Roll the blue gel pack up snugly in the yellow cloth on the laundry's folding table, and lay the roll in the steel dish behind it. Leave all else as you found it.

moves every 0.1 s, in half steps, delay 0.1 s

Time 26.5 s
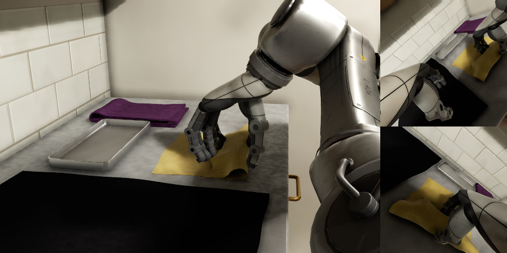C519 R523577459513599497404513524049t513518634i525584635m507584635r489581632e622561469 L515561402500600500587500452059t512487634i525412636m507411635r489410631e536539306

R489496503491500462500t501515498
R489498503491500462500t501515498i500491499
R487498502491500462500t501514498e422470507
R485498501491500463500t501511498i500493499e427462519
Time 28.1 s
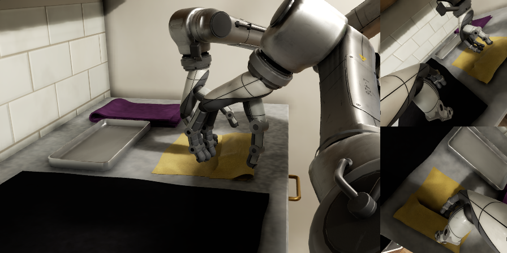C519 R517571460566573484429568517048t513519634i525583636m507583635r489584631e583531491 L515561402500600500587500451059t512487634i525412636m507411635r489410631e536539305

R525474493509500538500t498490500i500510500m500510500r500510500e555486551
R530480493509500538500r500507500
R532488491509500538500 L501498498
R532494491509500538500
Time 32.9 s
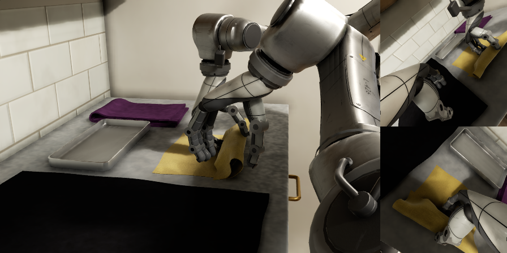C519 R521576459561578486424563517048t513517634i525581635m506582635r489579631e590529499 L515561402500600500587500452059t512487634i525412636m507411635r489410631e536539306

R487496502493500468500t500506499i500497499m500498500r500497500e439456487
R487498502498500487500t500501500i501500500r500497500e464472493
R487500502503500509500
R484496503507500525500t500499500i500503500m500502500r500502500
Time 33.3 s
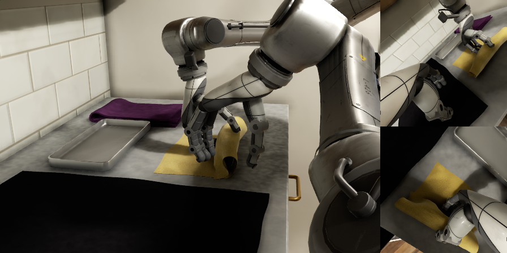C519 R518575460576563483439578514041t514521634i525577635m506579635r489575632e579520498 L515561402500600500587500452059t512487634i525412636m507411635r489410631e536539306

R480494504507500532500t500498500i500507501m500505501r500509500
R475492505507500536500t500497500i500509501m500507501r500513500
R473492504509500538500t500502500i500503500m500502500r500507500
R475488505509500538500t500500499i500503500m500503500r500505500
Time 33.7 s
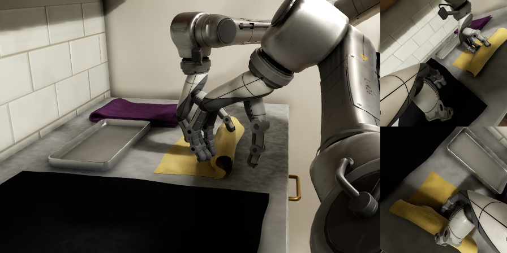C519 R513575461562578487424563517053t513515634i525584636m506584636r489582632e583520501 L515561402500600500587500451059t512487634i525412636m507411635r489410631e536539306

R477484505509500538500t500501500i500501500m500501500r500501500
R480486504507500538500t499496500i500504500m500504500r500505500
R478488503507500538500t500499501i500501500m500501500r500501500
R475490505509500538500t499496500i500504500m500504500r500504500
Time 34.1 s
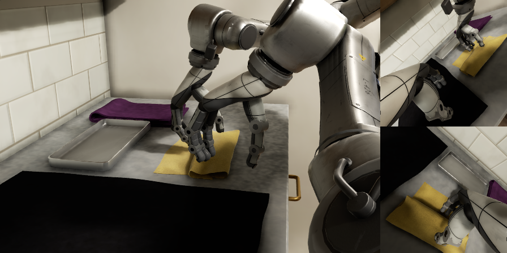C519 R507573463538592492410539520055t513515634i525587636m506587636r489587632e589522504 L515561402500600500587500451059t512487634i525412636m507411635r489410631e536539306

R475490505509500538500t500499500i500501500m500501500r500501500
R485490500509500538500t499496500i500504500m500504500r500504500
R503490497507500536500t500499500i500501500m500501500r500501500
R525494493507500532500t499496500i500504500m500504500r500504500
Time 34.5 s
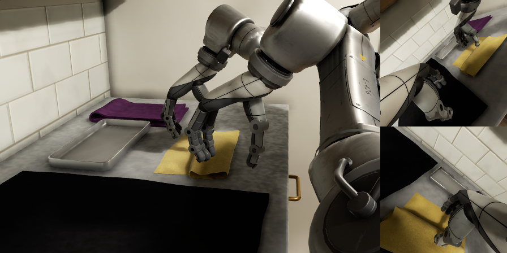C519 R500571464511599498403511522061t512512634i525590636m506590636r489590632e596526505 L515561402500600500587500451059t512487634i525412636m507411635r489410631e536539306

R541498490506500527500t499496500i500504500m500504500r500504500
R548502488505500525500e562524503
R545504489504500520500
R530502493502500513500
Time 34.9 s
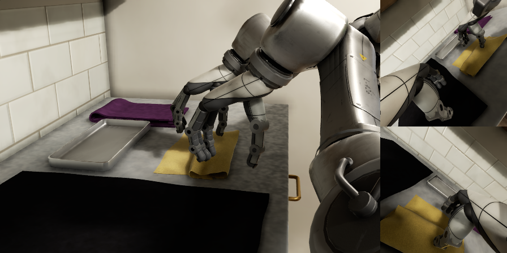C519 R506570463490599502403490522070t512508634i525594636m506594636r489595632e609532506 L515561402500600500587500451059t512487634i525412636m507411635r489410631e536539306

hold
hold
hold
R512504495
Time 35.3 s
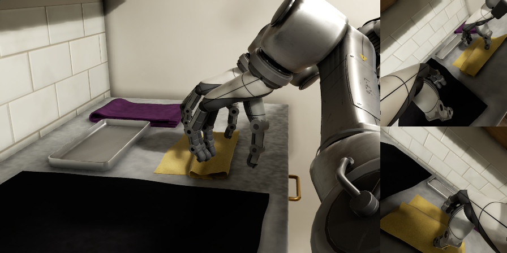C519 R509571462484599503404484521071t512508634i525595636m506595636r489595632e614534506 L515561402500600500587500452059t512487634i525412636m507411635r489410631e536539305

R521510494501502503500
R520522496
R511532497501500503500t500501500m500498500r500499500
R505536497t501504500i500496500m500495500r500495500
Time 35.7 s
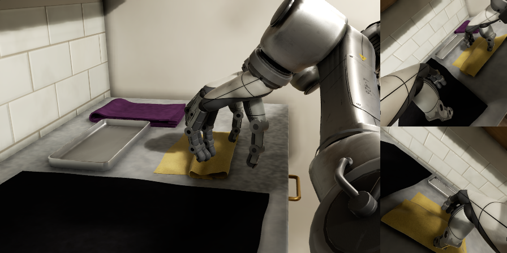C519 R512573462483599504404483522071t512508634i525595636m506595636r489595632e618536505 L515561402500600500587500451059t512487634i525412636m507411635r489410631e536539306

R501530496t501507500i500493500m500491500r500492500
R503518497t502510500i500490500m500490500r500490500
Rt501509500i500491500m500495500r500495500
R505500497t501503500i500496500m500495500r500495500
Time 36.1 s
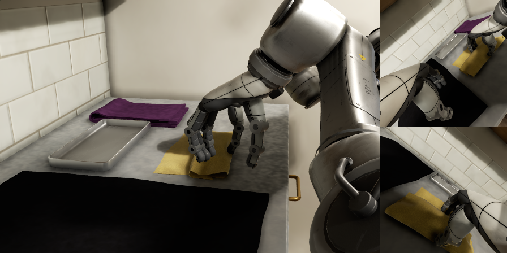C519 R513580461483598504404483522057t513514634i525588636m506586636r489587632e620538503 L515561402500600500587500451059t512487634i525412636m507411635r489410631e536539306

Rt500500499i499499499m500499499r500496500
R505502497t500506499i499496499m500497499r500495500
R504502499499500497500t501512499i499492499m500495499
R498498499497500484500t501516498i500491499
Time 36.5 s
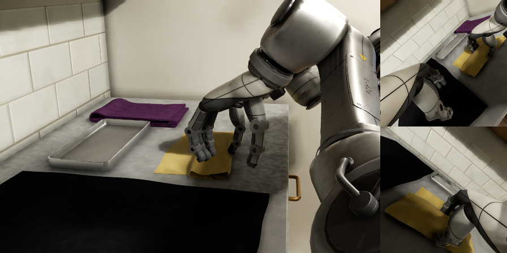C519 R513580461483598504404482522056t512513634i525586635m506586635r489583632e620539503 L515561402500600500587500451059t512487634i525412636m507411635r489410631e536539306

R491494501495500471500t501516498m500494499r500497499e443466515
R489494503493500464500t501516498i499491499r500497499e432460516
R487494502491500463500t501516498i499491499e431462512
R487494500491500463500t501511500i499494500m500496500
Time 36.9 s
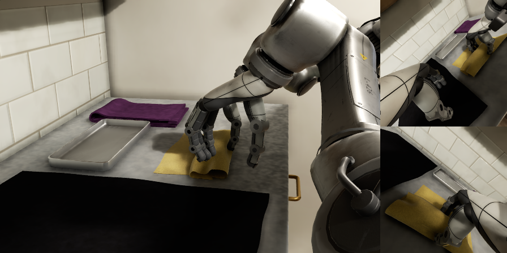C519 R512579462499600500402499522055t513514634i525585635m506585635r489582631e611533505 L515561402500600500587500452059t512487634i525412636m507411635r489410631e536539306

R489494503491500462500t500508500i500495500m500497500r500499500
R487496502493500462500t500508500
R487498502493500462500t501509499m500497500
R487496500491500463500t501509499r500499500
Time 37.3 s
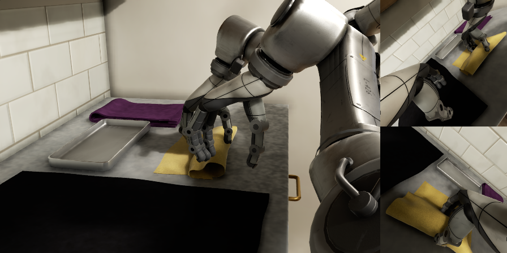C519 R510578462525597494406526521053t513514634i525583635m506584635r489581631e598526506 L515561402500600500587500452059t512487634i525412636m507411635r489410631e536539306

R487496500491500463500t501509499
R487496500493500464500i500496500
R485494501493500464500t501510499i500495499m500496499
R485494501493500464500t501511499i500494499r500499500
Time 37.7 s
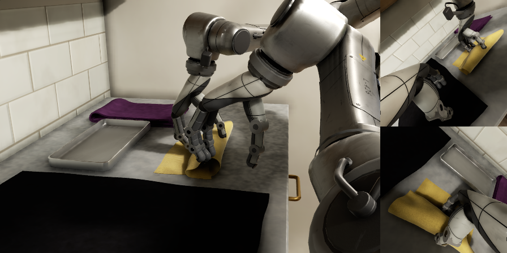C519 R508577463550586488416552519052t513515634i525583635m507583635r489581631e585521502 L515561402500600500587500452059t512487634i525412636m507411635r489410631e536539306

R485494501493500464500t501512499m500496500
R487494502492500466500t500503500i500500501m500500501
R487496502493500468500t501508499i499497500m500498500r500497500
R487498502498500487500t501509499i499496499m500497499r500496500
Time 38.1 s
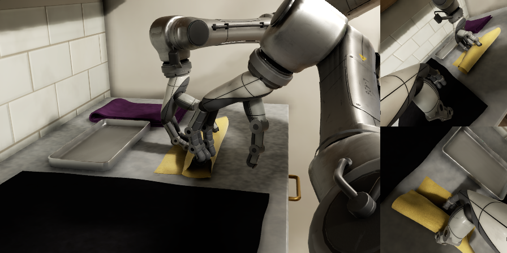C519 R506576463571569483433573515047t513518634i525580635m507582635r489580631e572517494 L515561402500600500587500452059t512487634i525412636m507411635r489410631e536539306

R487496502503500509500t500505500i500498500m500498500r500496500
R484496503507500525500t500502500i500502500m500501500r500501500
R482496505509500532500t499498500i500507500m500505500r500507500
R477494505509500537500t499496500i500508500m500506500r500511500
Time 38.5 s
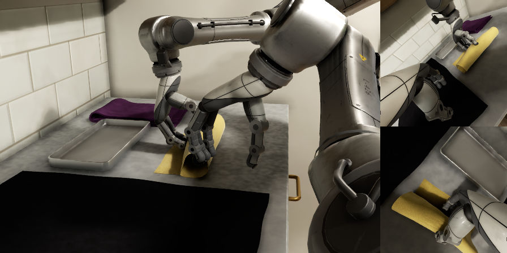C519 R502575464571569483433572515045t513518634i525578635m507581635r489577631e569516493 L515561402500600500587500451059t512487634i525412636m507411635r489410631e536539306

R475494507509500538500t500501500i500503500m500502500r500505500
R475490507509500538500t500501500i500503500m500503500r500505500
R477488505508500540500i500503500
R479490506508500540500t500501500i500506500m500506500r500506500e533510521
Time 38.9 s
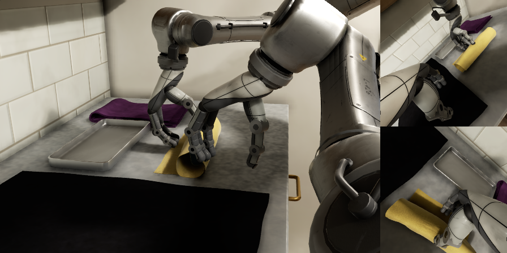C519 R496574465551585489417552519059t512510634i525585635m507585635r489586631e575517497 L515561402500600500587500452059t512487634i525412636m507411635r489410631e536539305

R477492505508500540500t500501500i500503500m500503500r500503500
R475488505508500540500t499496500i500505500m500505500r500505500
R476490503509500538500t500499500i500501500m500501500r500501500
R487488500509500538500t499496500i500504500m500503500r500503500
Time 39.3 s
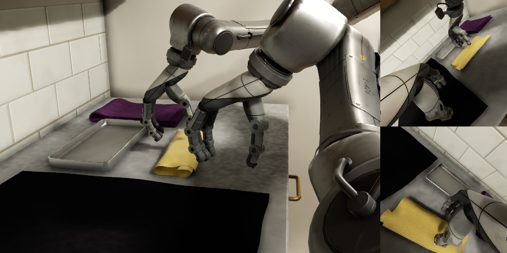C519 R489572467525597494406526522062t512512634i525590635m507591635r489591631e582520501 L515561402500600500587500451059t512487634i525412636m507411635r489410631e536539305

R503488497507500536500t499493500i500506500m500506500r500506500
R521494494506498527500t499493500i500507500m500507500r500507500
R532500491503496518500
R537504489503496511500
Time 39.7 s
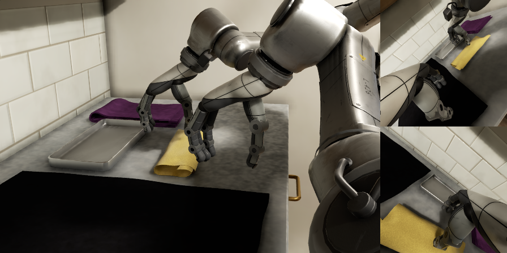C519 R488571467501600500402501522075t511505634i525597635m507597635r489598631e591525503 L515561402500600500587500451059t512487634i525412636m507411635r489410631e536539305

R535504488501496509500t500499500
R523502493
R509500497
hold
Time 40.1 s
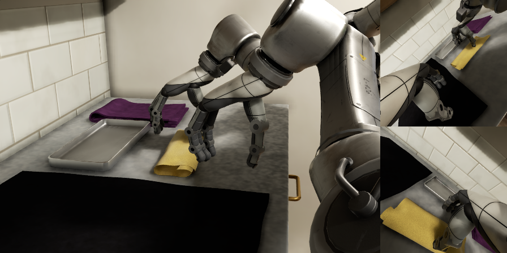C519 R494572466495600501402495519079t511503634i525599635m507599635r489599631e599528505 L515561402500600500587500451059t512487634i525412636m507411635r489410631e536539305

hold
R513492492500498500500
R526492485500496500500
R523518488e512506502
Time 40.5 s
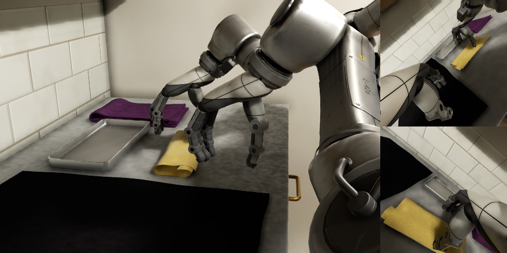C519 R495571465495600501402495519079t511503634i525599635m507599635r489599631e599528505 L515561402500600500587500451059t512487634i525412636m507411635r489410631e536539306

R509546497t500501500i500497500m500498500r500498500
R503552499t501504500i500493500m500495500r500495500
R501538498t501508500i500490500m500491500r500492500
R501518498t502510500i500489500m500490500r500490500
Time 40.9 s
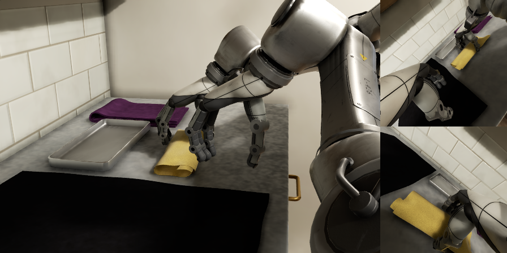C519 R497579464495600501402495518075t511504634i525595635m507597635r489597631e602531504 L515561402500600500587500451059t512487634i525412636m507411635r489410631e536539306

R503506499t502511500i500489500m500489500r500489500
Rt502510500i500495500m500495500r500494500
Rt501503500i500495500m500495500r500495500
Rt500499500m500495500r500495500
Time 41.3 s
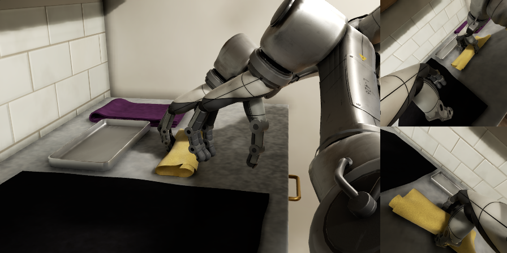C519 R497581464495600501402495518057t512513634i525586635m507586635r489586631e602532503 L515561402500600500587500451059t512487634i525412636m507411635r489410631e536539306

hold
Rt500505500i500498500m500499500r500495500
Rt501516499i500495499m500498499
Rt502525497i499490499m500495499
Rt502527496i499488498m500493498r500496499
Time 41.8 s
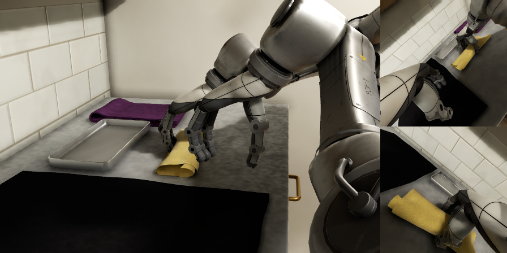C519 R497581464495600501402495518056t512511634i525584635m507584635r489583632e602532503 L515561402500600500587500451059t512487634i525412636m507411635r489410631e536539306

R501494498t502526496i499487498
R501480498t502526496i499486498
R498462499501500504500t502527496
R494440500502500513500t502527496r500496499
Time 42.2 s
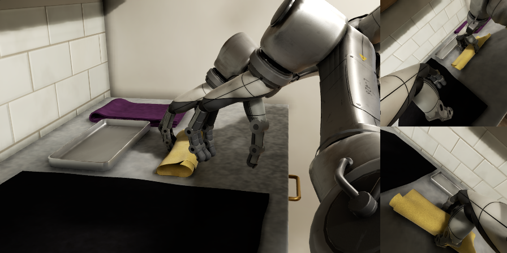C519 R497580464495600501402495518056t512512634i525584635m507584635r489584632e602532503 L515561402500600500587500451059t512487634i525412636m507411635r489410631e536539306

R480426504504502520500t502527496m499492499
R454424513505502523500t499492501i501506501m500502501r500501500e479484502
R428430521505502523500t497485503e461482496
R424448522504502520500e459488489
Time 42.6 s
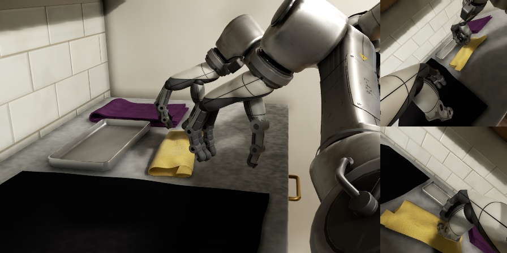C519 R492566466483598503403482518024t516534631i524573634m506577634r489580631e601529505 L515561402500600500587500451059t512487634i525412636m507411635r489410631e536539306

R454476513502502513500e476498490
hold
hold
hold
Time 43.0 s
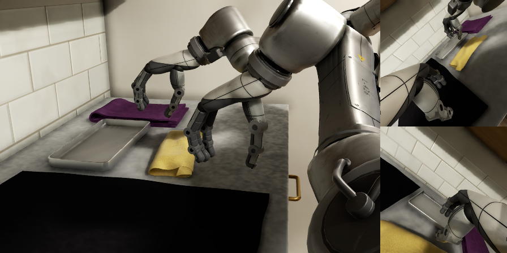C519 R480560469474596505406473519043t514521634i525580635m507581635r489581631e596528504 L515561402500600500587500451059t512487634i525412636m507411635r489410631e536539306

hold
hold
R508498496499498496500t499496500i500504500m500504500r500504500
R517500493499496491500t499493500i500507500m500507500r500507500
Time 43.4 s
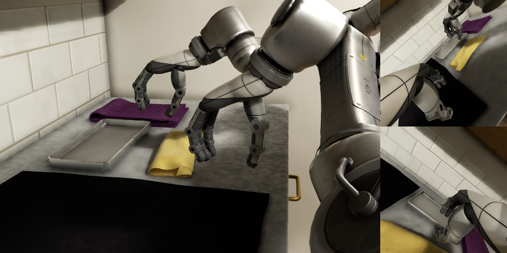C519 R481560469473596505406473519043t514521634i525580635m507581635r489581631e596528504 L515561402500600500587500451059t512487634i525412636m507411635r489410631e536539306

R524502491499496489500t498490500i500510500m500510500r500510500
R527508488499496489500t498489500i500511500m500510500r500511500
R527512488497496489500t498489499i500511500m500511500r500511500
R526516490497496489500t498489499i500511500m500511500r500511500
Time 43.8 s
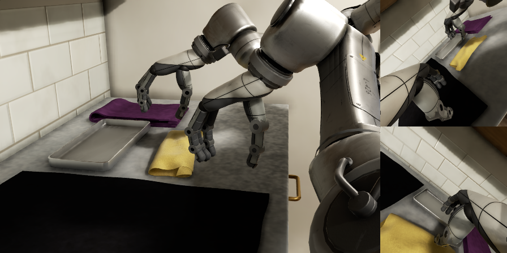C519 R485561468480598504404479517064t512511634i525591635m507591635r489591631e597526505 L515561402500600500587500451059t512487634i525412636m507411635r489410631e536539306

R524518491499496489500t498490500i500510500m500510500r500510500
R520522490499496489500
R518524491499496489500
R515526492497496489500
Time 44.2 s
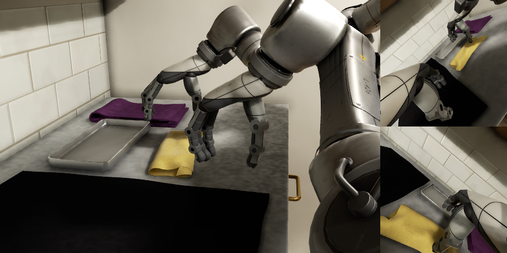C519 R490566466487599502402487514089t510498634i525604635m507604635r489604631e598526506 L515561402500600500587500451059t512487634i525412636m507411635r489410631e536539306

R510522495497496489500
R503516497499498489500
R501508498500498494500
hold
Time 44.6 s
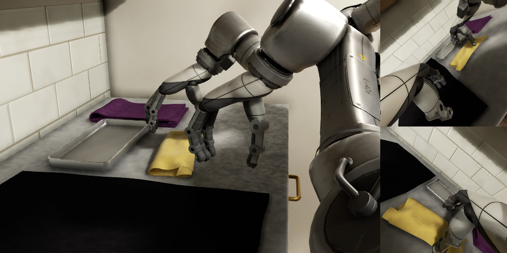C519 R492571465496600500401496512091t510497634i525604635m507604635r489605631e597526506 L515561402500600500587500452059t512487634i525412636m507411635r489410631e536539306

hold
hold
R503524497
R503550497501500498500
